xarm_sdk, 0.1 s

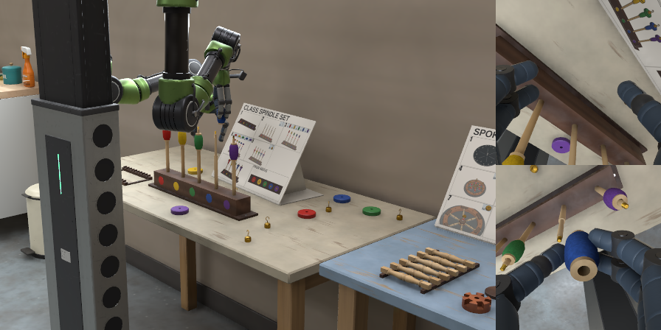R 357 -83 313, -2 -6 -100, -46 -89 6, 18, tips 0 -18 145, 12 17 146, -12 17 146. L 500 126 180, -2 3 -100, 55 -84 -4, 69, tips 0 44 145, 12 -43 146, -12 -42 147. Base. Camera -1171 -1645 740, 70 66 -26, 69 -73 0
right.set_servo_cartesian([356.6, -83.1, 313.4, 176.5, -0.4, -27.4])
right.set_gripper_position(119)
right.move_thumb(0.0, -17.5, 144.6)
right.move_index(11.5, 17.1, 146.5)
right.move_middle(-11.5, 17.2, 146.0)
left.set_servo_cartesian([500.4, 126.3, 180.5, -177.9, 0.3, 33.3])
left.set_gripper_position(466)
left.move_thumb(0.0, 43.7, 145.3)
left.move_index(11.5, -42.5, 146.2)
left.move_middle(-11.5, -42.4, 146.5)
base.move(0.0, 0.0, 0.0)

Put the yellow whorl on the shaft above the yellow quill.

right.set_servo_cartesian([342.9, -50.7, 310.1, 176.7, 0.1, -25.7])
right.set_gripper_position(20)
right.move_thumb(0.0, -5.2, 140.1)
right.move_index(11.5, 5.5, 142.7)
right.move_middle(-11.5, 7.0, 142.5)
left.set_servo_cartesian([527.3, 180.4, 148.7, -178.3, -0.2, 36.7])
left.set_gripper_position(469)
left.move_thumb(0.0, 43.5, 145.3)
left.move_index(11.5, -43.2, 146.1)
left.move_middle(-11.5, -42.3, 146.4)
base.move(-0.1, -0.1, 0.0)
